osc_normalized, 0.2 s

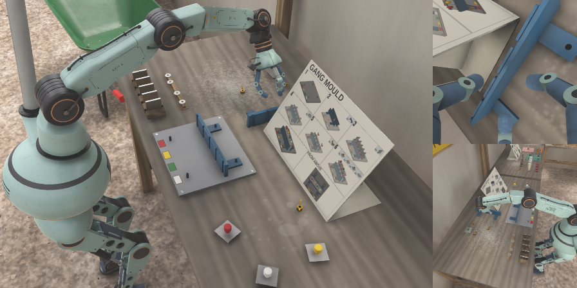R 669 -122 98, 2 -55 -84, 14 83 -54, 56, tips 0 -36 147, 31 18 147, -31 18 147. Base. Camera -124 -1120 1076, 35 62 -70, 87 -49 0

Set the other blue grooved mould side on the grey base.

[0.020, 0.002, -0.093, -0.013, -0.001, 0.022, 0.20, 0.000, 0.000, 0.000, 0.000, 0.000, 0.000, 0.000, 0.000, 0.000, 0.000, 0.000, 0.000]
